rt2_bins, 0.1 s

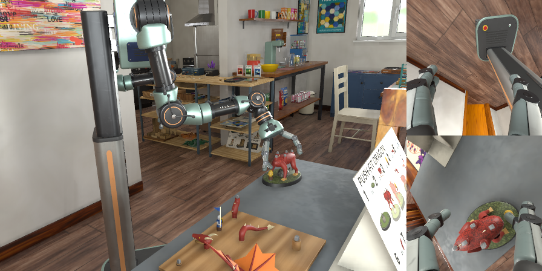R 506 -333 893, 31 -51 -80, -90 12 -43, 112, tips 0 -53 145, 12 89 140, -12 64 145. L 133 250 917, -23 -1 -97, -15 -99 5, 126, tips 0 75 145, 12 -74 147, -12 -74 147. Base. Camera -54 -1336 1323, 23 93 -29, 97 -25 -3

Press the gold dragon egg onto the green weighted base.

0 128 128 128 128 128 128 60 128 128 128 128 116 131 128 120 129 128 128 128 128 128 128 0 128 128 128 128 128 128 128 128 128 128 128 128
